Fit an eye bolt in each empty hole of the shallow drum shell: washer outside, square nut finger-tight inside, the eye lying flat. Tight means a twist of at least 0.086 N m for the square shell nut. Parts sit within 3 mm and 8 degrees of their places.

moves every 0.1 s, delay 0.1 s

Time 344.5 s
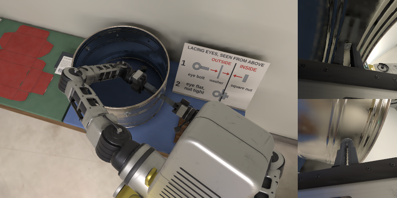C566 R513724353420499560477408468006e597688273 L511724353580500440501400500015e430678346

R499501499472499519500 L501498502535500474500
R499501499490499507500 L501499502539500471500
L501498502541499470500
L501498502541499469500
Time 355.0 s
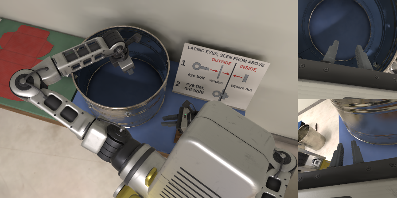C566 R522744329422562509523516596020e602677272 L484700371516597517539509409042e412649327

R563519510501495470500 L554502477507520499500
R565513510499497471500 L554502477507520500500e538564544
R565507509499499472500 L554501478508519500500
R565501508498501473500e495476503 L555500478509519501500
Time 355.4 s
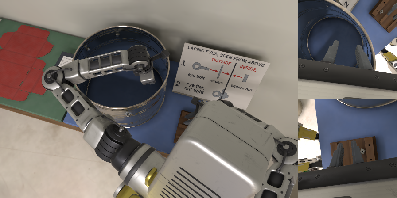C566 R547750333451587505523507597020e600664275 L505701362521595521514519403042e422667341

R565497506497502474500e501485499 L554501476508519501500e559528530
R562496505497503476500e503495497 L551501478508518501500e551506523
R555498503497503478500e504503498 L546501480508517501500e545497518
R539507502498502484500e502511500 L535501485506513501500e534495512
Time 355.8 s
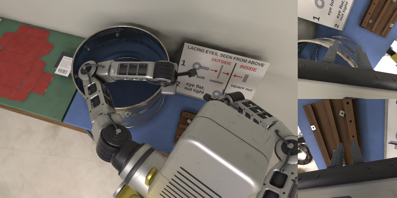C566 R575748335487599502527502596020e600657275 L528701352526593527486531406042e447680354

R524517502499502490500e498515502 L522501490503508500500e522497506
R510519501e497515503 L510501495501504500500e511500502
R502516500e499514501 L503500499e502500501
R499509499500500499500e500510500
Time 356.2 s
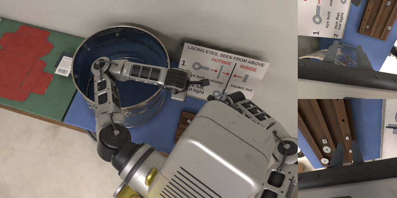C566 R584755335500600500529500596020e600663275 L536702348528592529476536410042e459679357

R499503499e500503500
Re500500500
hold
hold
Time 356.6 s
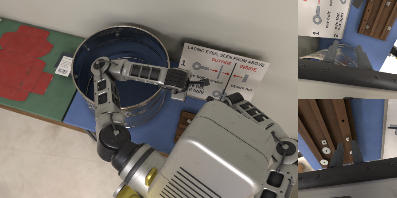C566 R584756335501600500530500596020e600664275 L536702348529592528476535410042e459679357

Le496491501
Le492478502
Le490473502
Le491473501
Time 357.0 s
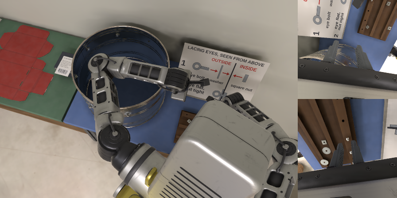C566 R584756335501600500530500596020e600664275 L536702348529591529476536410042e456671358

Le493473500
Re500500501 Le494475499
Le496476498
Le495478498
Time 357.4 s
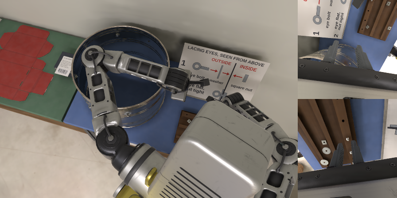C566 R584756335501600500530500596020e600664275 L536702348529592528476536410042e454663358

Le496477497
L500500500e498475496
Le498476496
Le498476495
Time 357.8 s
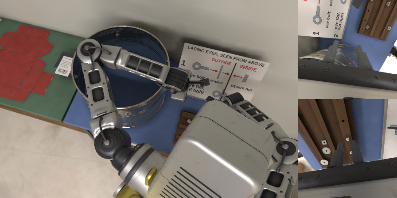C566 R584756335500600500530500596020e600664275 L536702348529592528476535410042e452650356

Le499476494
Le500475493
L500500500501501500500e501474492
Le502473491
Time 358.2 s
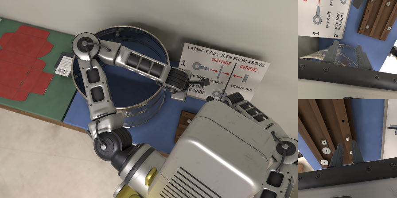C566 R584756335500600500530500596020e600664275 L536702348529592528476535410042e452642354

L500500500500500500500e504473490
Le505472488
Le506471486
Le507473485
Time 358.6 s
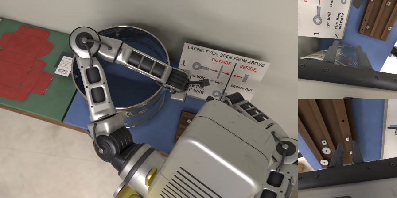C566 R584756335500600500530500596020e600664275 L536702348529591529476536410042e454630350

hold
hold
hold
R500508500
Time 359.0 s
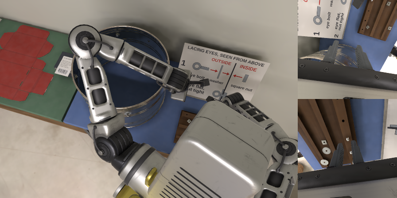C566 R584756335500600500530500596020e600664275 L536702348529591529476536410042e455623346

R501516500
R501522500
R501523500e498523499
R501518500
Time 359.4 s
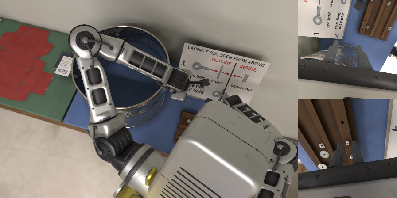C566 R584763335500600500530500596020e599669276 L536702348529591529476536410042e455623346

R502511500
hold
hold
hold
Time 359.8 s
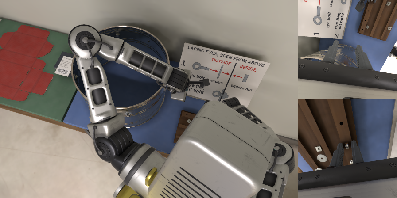C566 R585767335500600500530500596020e599674276 L536702348529591529476536410042e455623346

R500500500500500500480
hold
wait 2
R500499500
R500496500
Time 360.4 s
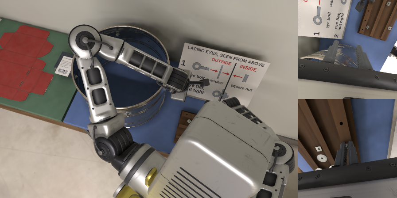C566 R585767335500600500530500596006e599674276 L536702348529591529476536410042e455623346

R500490500502500502500
R499482501504501505500
R497475502508503509500
R497469503513505514500
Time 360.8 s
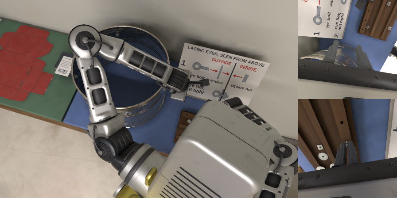C566 R584763335497600503530498595006e602671274 L536702348529591529476536410042e455623346

R498467501517506519500
R500469496518506522500
R503473489519506523500 L503502497500502501500
R507479482519507524500 L509507493500505502500e514503506
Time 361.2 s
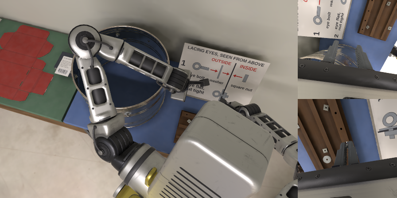C566 R584749335473592528540485590006e617666258 L536702348529591528476536410042e455623346

R510483476518506524500 L518516487500509505500e528510513
R513485473517505524500 L528525481501514508500e544518518
R514486472517505525500 L535531475501518509500e557520515
R515486471517504525500 L539534471500521509500
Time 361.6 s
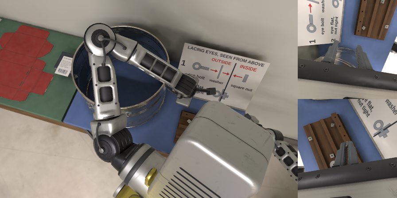C566 R587740326449567554555478580006e629678230 L543708343526593525461534414042e468627351

R515485469517503525500 L540535470499522510500
R516484469517502526500 L541535470499522510500
R516484469517501526500 L541536470499522509500
R517484469517501527500 L540536470499522508500
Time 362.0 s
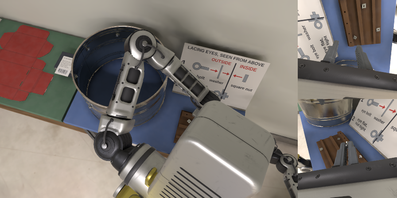C566 R595732311433523571569482571006e623696203 L563726328517597517428524435042e503638349

R517483468517500527500 L540535471498523507500e550529481
R518483467517499527500 L540535471497523507500
R518484468516499525500e489515495 L536535474497523507500
R516486470515499524500e490514499 L530536479497523506500
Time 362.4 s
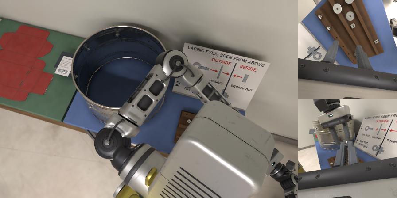C566 R602726298432484572573491567006e619702197 L578740316510599510410513459042e519649342

R513489475513498520500 L521536486497522505500
R509493482510498514500 L510536493497521505500
R505496490506499508500 L503530498497518504500
L500521500498512503500
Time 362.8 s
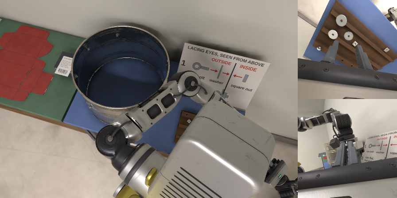C566 R608720287440452564573499568006e615708197 L588757309502600502400502494042e530668333

L500512500499507502500
hold
L500501501
hold
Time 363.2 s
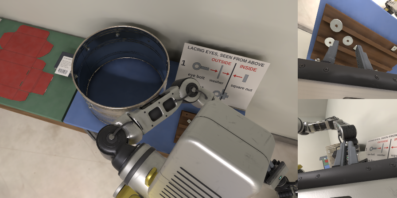C566 R608720286441450563573500568006e615708197 L588762308499600500400499504042e530671332

R500500500
hold
L500501500
L499507500
L499514500
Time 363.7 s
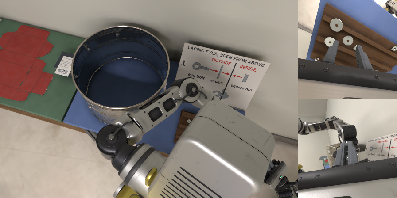C566 R608720286441450563573500568006e615708197 L588762309500600500400500503042e530671332

L499519500
L498521500
L499516500
L500509499
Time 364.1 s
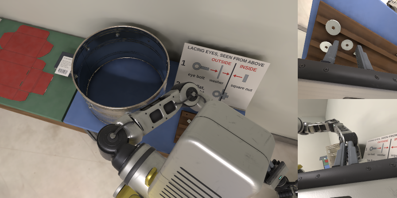C566 R608720286441450563573500568006e615708197 L587771309499600500400499503042e531676331

L500504499
hold
L500500501
hold
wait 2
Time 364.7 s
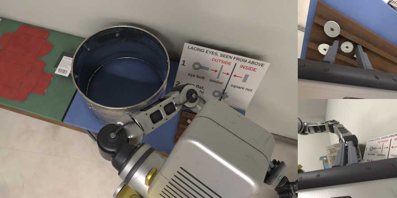C566 R608720286441450563573500568006e615708197 L587772309500600500400500503042e531678330

L500501500
L500502500
L500503500e497506501
L500503500e496508502
L500504500e498507500
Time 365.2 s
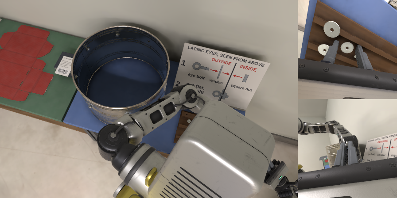C566 R608720286441450563573500568006e615708197 L587773309500600500400500503042e530679330

L500504500
L500500500
hold
hold
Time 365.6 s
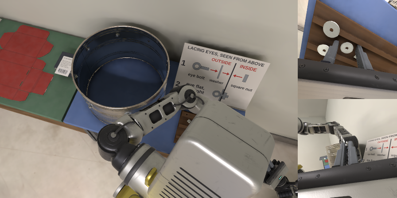C566 R608720286441450563573500568006e615708197 L587773309500600500400500503042e530681330

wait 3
L500500500500500500460
L500500500500500500460
L500500500500500500460
hold
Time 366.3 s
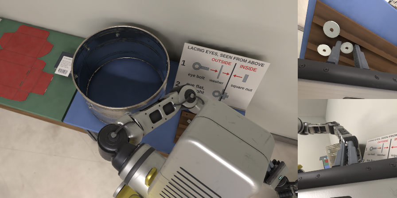C566 R608720286441450563573500568006e615708197 L587773309500600500400500503030e530680330

L500499500
L500495499499500499500
L501487499497500497500
L501475499494499494500
L500464499489499490500
